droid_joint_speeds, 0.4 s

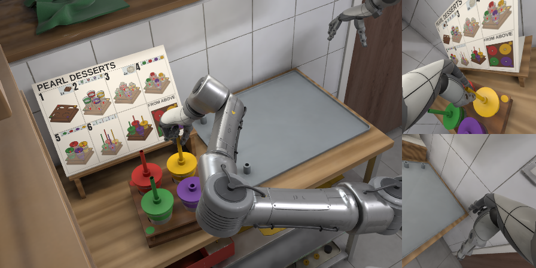R joints 74 68 -41 86 -97 80 -167, 675 -272 246, 0 0 -100, 94 34 0, 104, tips 9 -10 133, 25 112 135, 6 113 135, -11 113 131. L joints 93 90 -85 115 68 -83 87, 632 467 220, 0 4 -100, -76 -65 -3, 1, tips 16 -38 134, 17 -61 136, 7 -49 68, -11 -46 61. Torso joints 575. Base. Camera -228 864 1112, 64 -36 -68, -55 -83 -8

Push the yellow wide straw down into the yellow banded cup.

[0.00, 0.00, 0.00, -0.01, 0.00, 0.00, 0.00, 0.00, 0.000, 0.000, 0.000, 0.000, 0.000, 0.000, 0.000, 0.000, 0.000, 0.000, 0.000, 0.000, -0.08, 0.11, 0.01, 0.11, -0.10, 0.18, 0.13, 1.00, 0.000, 0.000, 0.000, 0.000, 0.000, 0.000, 0.000, 0.000, 0.000, 0.000, 0.000, 0.000, 0.000, 0.000, 0.000, 0.000]
